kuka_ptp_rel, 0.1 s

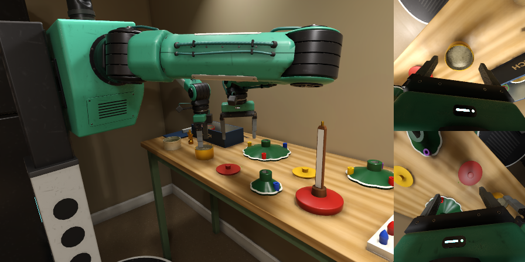R joints 80 61 -93 128 -101 83 -155, 442 -260 133, 0 1 -100, -67 74 0, 96. L joints 94 6 -115 106 87 -65 48, 435 -61 78, 0 1 -100, 79 62 1, 103. Torso joints 685. Base. Camera -183 -828 393, 59 77 -27, 78 -63 -9

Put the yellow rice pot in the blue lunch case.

L: PTP_REL {A1 -0.98, A2 -0.22, A3 -0.59, A4 -0.65, A5 -0.94, A6 0.47, A7 0.04}
